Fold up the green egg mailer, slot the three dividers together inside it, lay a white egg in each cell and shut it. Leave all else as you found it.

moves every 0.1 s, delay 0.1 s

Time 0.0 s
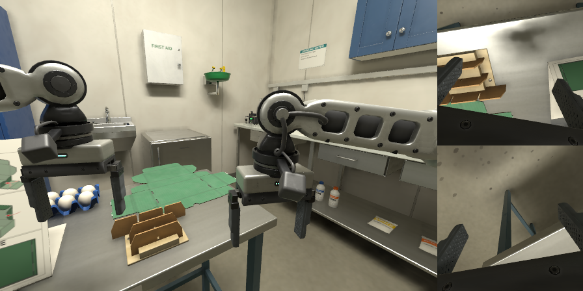C514 R523557315500600500401500484110e592514297 L441547317500600500401500484110e397504261 E491514

hold
R500499500 L500499500
R500495500e500495500 L500495500e500495500
R500490500e500489500 L500489500e500489500
R500485500e500485500 L500485500e500484500
R500482500e500482500 L500482500e500482500
R500478500e499479500 L500477500e501480500
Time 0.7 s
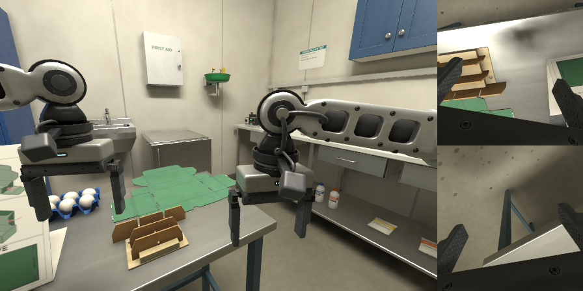C514 R523556315500600500401500484110e592512297 L441546317500600500401500484110e397503261 E491514

R500475500e499478500 L500475500e501479500
R500477500e500479500 L500478500e500479500
R500479500e500479500 L500479500e500479500
R500480500e500480500 L500480500e500479500
R500479500e500480500 L500479500e500479500
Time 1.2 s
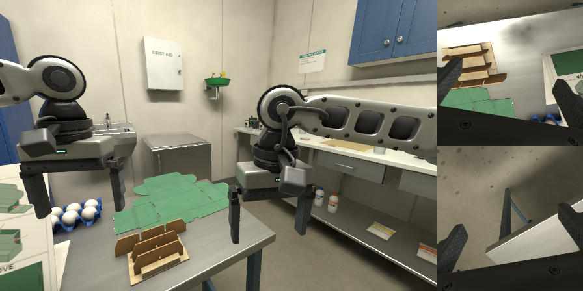C514 R523555315500600500401500484110e591513297 L441545317500600500401500484110e397503261 E491514

R500479500e500479500 L500479500e500480500
R500480500e500480500 L500481500e500480500
R500480500e500480500 L500481500e500480500
R500481500e500480500 L500480500e500480500
R500480500e500480500 L500479500e500480500
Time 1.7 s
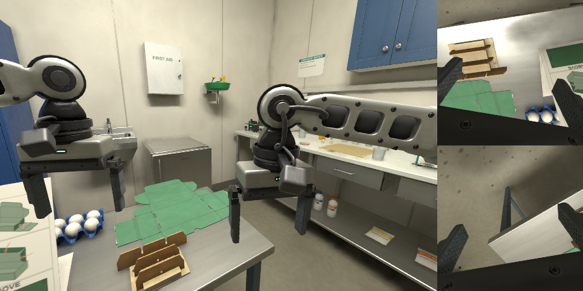C514 R523555315500600500401500484110e591513297 L441545317500600500401500484110e397503261 E491514

R500481500e500480500 L500481500e500481500
R500482500e500481500 L500482500e500481500
R500481500e500481500 L500482500e500481500
R500480500e500481500 L500480500e500481500
R500480500e500481500 L500480500e500481500
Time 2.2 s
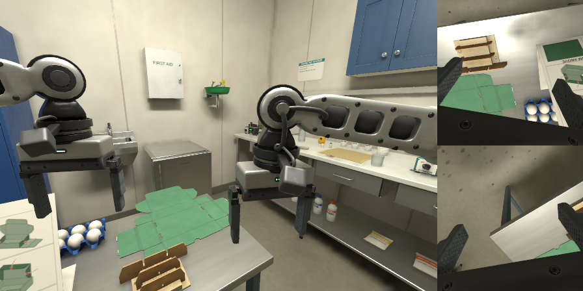C514 R523555315500600500401500484110e591512297 L441545317500600500401500484110e397502261 E491514

R500481500e500481500 L500481500e500481500
R500483500e500481500 L500483500e500481500
R500482500e500481500 L500482500e500481500
R500481500e500481500 L500481500e500481500
R500481500e500481500 L500481500e500481500
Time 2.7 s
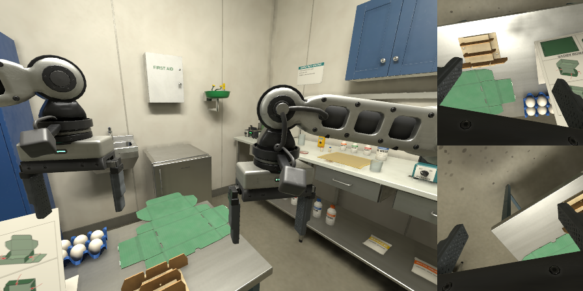C514 R523555315500600500401500484110e591512297 L441545317500600500401500484110e397502261 E491514

R500483500e500482500 L500483500e499482500
R500487500e501483501 L500487500e498483500
R500492500e501488501 L500492500e499488500
R500496500 L500496500
R500499500
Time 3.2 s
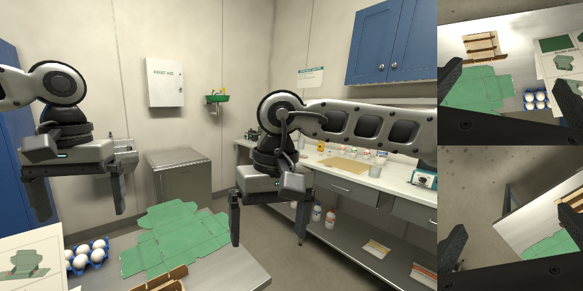C514 R523557315500600500401500484110e592514297 L441547317500600500401500484110e397504262 E491514

hold
L500499500
hold
E501501
E513517
E536545
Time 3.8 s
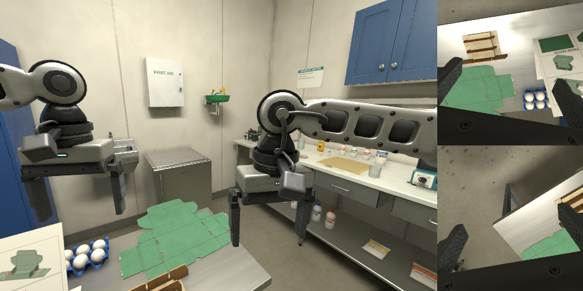C514 R523556315500600500401500484110e592513297 L441547317500600500401500484110e397504262 E491514

E561577
E578597
E579598
E562577
E537546
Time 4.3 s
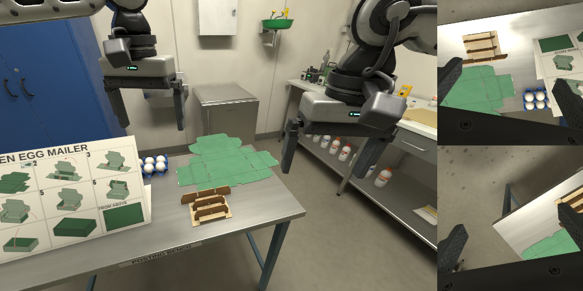C536 R549547306500600500401500514110e609504268 L472538333500600500401500514110e413495294 E508536

hold
hold
hold
hold
hold
hold
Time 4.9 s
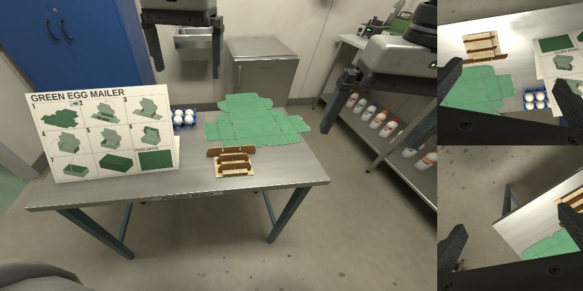C545 R558544301500600500404500527110e613501256 L486534338500600500404500527110e422491307 E516545

hold
R498500499500501501500
R495501498499503503500
R491501497498506506500
R487501496497508508500e501499498
R482500495496511510500e501497497
R478499494494514513500e502499497
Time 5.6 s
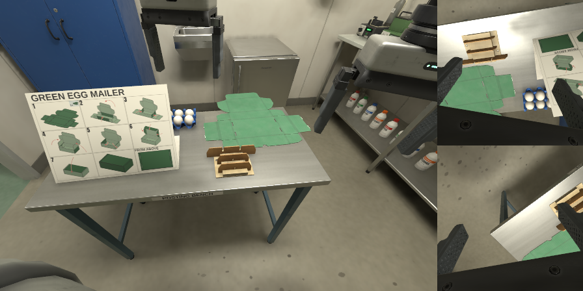C545 R554545300490599497407492537110e614501255 L486534338500600500404500527110e422491307 E516545

R475498493492517515500e503501497
R472495493490520517500e503501496
R468491493488523519500e503500495
R466486494485527521500e503501495
R466482496481529522500e504502495
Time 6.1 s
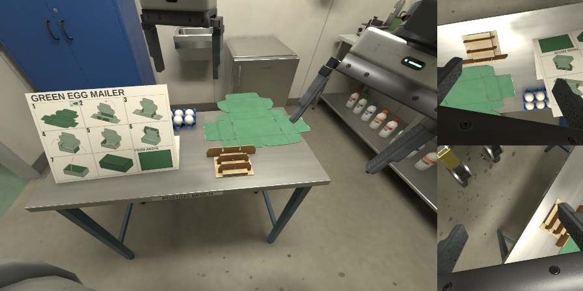C545 R538541296456589490434476572110e615501253 L486534338500600500404500527110e422492307 E516545

R466477500477531523500e503501495
R468472505473533524500e503501495
R471467510468535525500e504502494
R476463516464536526500e504501494
R482460523460536527500e504501494
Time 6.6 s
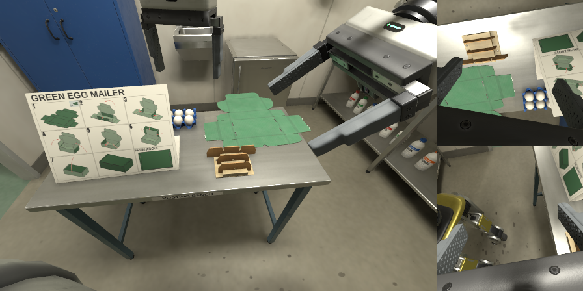C545 R522528298420559492491501600110e616502251 L486534338500600500404500527110e422491307 E516545

R489459532456537529500e504501494
R498461540452537531500e504501493
R508465545450536533500e503500493
R517473549450535534500e503499493
R525483550451535534500
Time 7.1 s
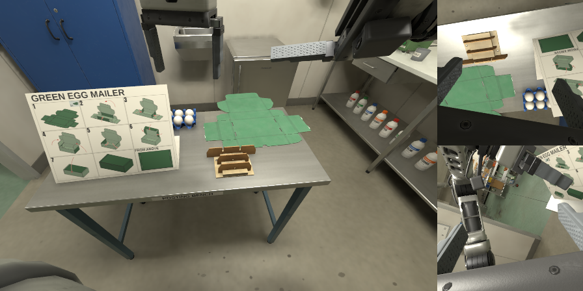C545 R519506319406509532523588541110e618501247 L486534338500600500404500527110e422492307 E516545

R532495548452534533500
R536507542454533532500
R538518535457533530500
R539528526458532527500
R539536516459532525500e499493496
